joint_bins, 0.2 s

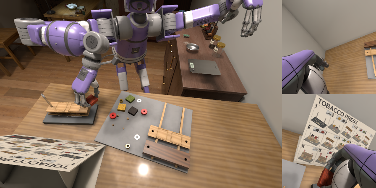R joints 157 67 -110 128 72 -103 105, 461 -306 995, 1 1 -100, 63 -77 0, 35, tips 15 20 124, 24 70 125, 6 71 125, -10 42 57. L joints 160 67 -70 106 96 -110 40, 419 300 1215, 0 0 -100, -100 0 0, 96, tips 15 12 123, 21 -106 124, 4 -106 125, -13 -107 122. Torso joints 333. Base. Camera 837 -228 1438, -61 22 -76, 29 96 4

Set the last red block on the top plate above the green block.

122 168 155 136 123 133 66 54 128 128 128 128 128 128 128 128 128 128 129 127 128 128 128 128 128 128 128 255 128 128 128 128 128 128 128 128 128 128 128 128 127 128 128 128
